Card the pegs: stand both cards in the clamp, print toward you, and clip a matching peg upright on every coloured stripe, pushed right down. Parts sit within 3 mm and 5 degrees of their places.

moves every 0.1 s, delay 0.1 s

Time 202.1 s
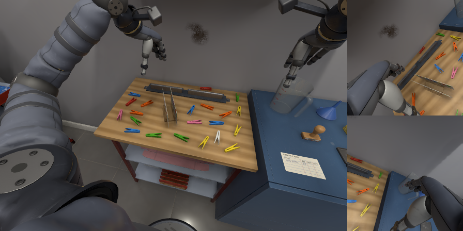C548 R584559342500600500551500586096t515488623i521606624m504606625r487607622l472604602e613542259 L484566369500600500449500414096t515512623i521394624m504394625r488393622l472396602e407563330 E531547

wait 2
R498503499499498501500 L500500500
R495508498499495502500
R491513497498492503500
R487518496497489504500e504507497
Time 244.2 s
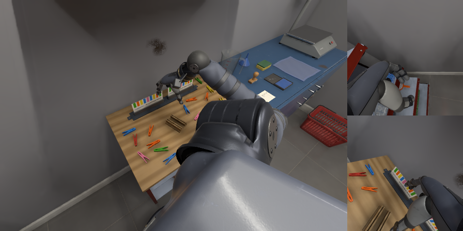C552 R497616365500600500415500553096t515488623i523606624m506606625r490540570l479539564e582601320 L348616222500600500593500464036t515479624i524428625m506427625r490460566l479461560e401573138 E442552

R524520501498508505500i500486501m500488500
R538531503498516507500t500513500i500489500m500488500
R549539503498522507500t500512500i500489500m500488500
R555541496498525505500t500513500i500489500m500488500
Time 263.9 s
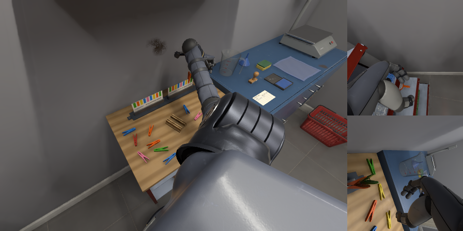C552 R551629425533592479557498582038t515520624i524573625m506573626r490541566l479539559e540609340 L348616222500600500593500464036t515479624i524428625m506427625r490460566l479461560e401573138 E442552

R525521506518528518500
R526531505519527516500
R525541504518524513500
R519546504512516508500
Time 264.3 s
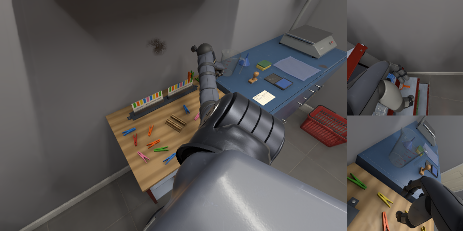C552 R561641428501600498586500551038t515520624i524573625m506573626r490541566l479539559e538612338 L348616222500600500593500464036t515479624i524428625m506427625r490460566l479461560e401573138 E442552

R512545503506507502500e504506492
R506535502
R502523501
R501511500
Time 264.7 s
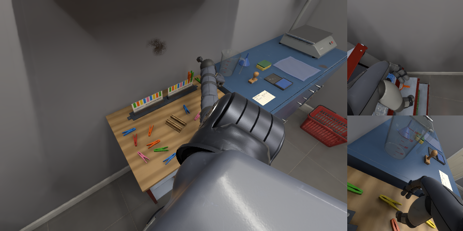C552 R565658429497600506591500542038t515520624i524573625m506573626r490541566l479539559e538615335 L348616222500600500593500464036t515479624i524428625m506427625r490460566l479461560e401573138 E442552

R500503499
hold
hold
R500506500t500503500i500496500m500495500
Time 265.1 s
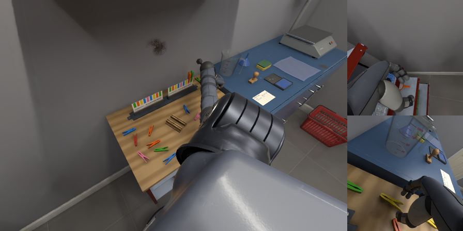C552 R565660429497600506591500542038t515520624i524573625m506573626r490541566l479539559e538615335 L348616222500600500593500464036t515479624i524428625m506427625r490460566l479461560e401573138 E442552

R500512500500499500500t500504500
R499512500i500495500m500494500
R500508500t500504500i500495500m500494499
R500504500i500495500m500494499
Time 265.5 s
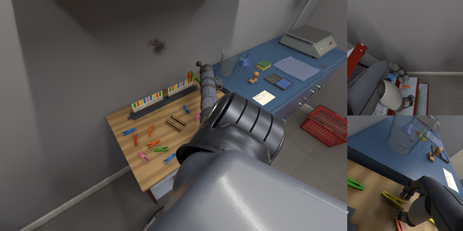C552 R565664429497600506590500543029t515524624i524568625m506567626r490541566l479539559e538616334 L348616222500600500593500464036t515479624i524428625m506427625r490460566l479461560e401573138 E442552

Rt500503500i500495500m500495500
Rt500503500i500495500m500496500
Rt500503500i500495500m500496500
Rt499504500i500495500m500495500
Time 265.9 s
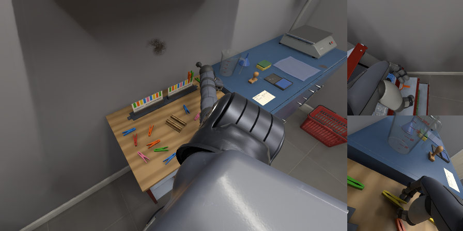C552 R565665429497600506590500543019t516527624i524562625m506561625r490541566l479539559e538616334 L348616222500600500593500464036t515479624i524428625m506427625r490460566l479461560e401573138 E442552

Rt499504500i500495500m500495500
Rt500499500m500501500
R499498500t501512497i499495498m499496497r500500499
R498486499t503524492i498491496m499490495r500500497l500500497
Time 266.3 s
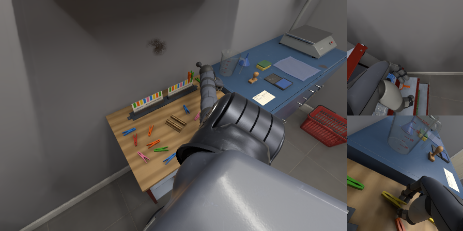C552 R565664429497600506590500543016t515527625i524558626m506559626r490541566l479539559e538616334 L348616222500600500593500464036t515479624i524428625m506427625r490460566l479461560e401573138 E442552

R494472498500499500500t504532487i497487494m499486493
R486463494498496496500t503529488r500500497
R478460489496491490500i497484494m499487494r500500497l501501498
R482466487494484481500t504522491i497484493l501501498
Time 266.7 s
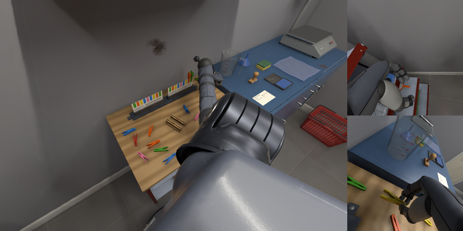C552 R561652427502600504588497547004t515537622i523557625m506555623r490541563l478540556e537616333 L348616222500600500593500464036t515479624i524428625m506427625r490460566l479461560e401573138 E442552

R489477486491478473500r500500497l501501498
R491483488491476469500l500500498
R489484491492475468500r500501497l500500498
R483485493492475469500
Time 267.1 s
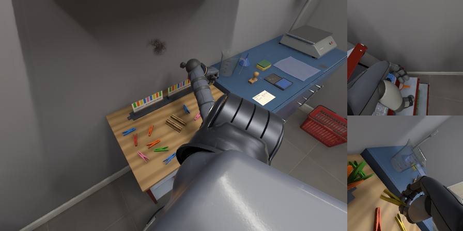C552 R556641422541591500561472574004t514536623i523556625m505554624r490541559l479541553e541620328 L348616222500600500593500464036t515479624i524428625m506427625r490460566l479461560e401573138 E442552

R476485494493475469500t504521492i498487495m501491496r500501497l500501498e523498492
R469485494493475469500t503516494i498489496m501493497r500501498e522495496
R465486495492475469500
R460486496492476470500t503519492i497487494m499491495r500501499
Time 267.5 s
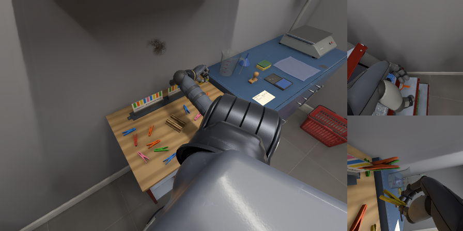C552 R546633420577562514512464592005t515535623i523556625m506554624r490542557l478541551e551620324 L348616222500600500593500464036t515479624i524428625m506427625r490460566l479461560e401573138 E442552

R456486497493476470500t504523491i497486494m499489494r500501499
R451487498493476470500t504524490i498485493
R449488499494477471500t504526490i498483493m499488494
R452490501496480475500
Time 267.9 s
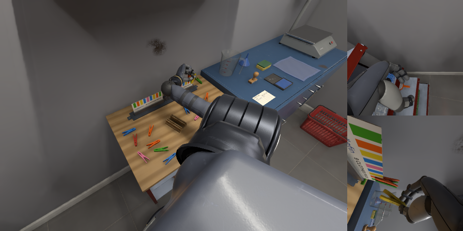C552 R526626419588526540464480591004t515536623i524555625m507554624r490543556l478541551e555616327 L348616222500600500593500464036t515479624i524428625m506427625r490460566l479461560e401573138 E442552

R458493504497484481500
R475500510498491490500t506527488i495486494m498486493
R491506514499497497500
R499505510t506524490i495489495m499488494
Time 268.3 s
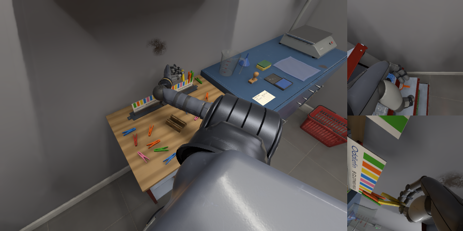C552 R511624423583507556444495583004t514535624i526553625m505554625r490543556l478541551e552614332 L348616222500600500593500464036t515479624i524428625m506427625r490460566l479461560e402573138 E442552

Rt505519493i495490496m501491496
hold
Ri496489495
R501501500m500492496
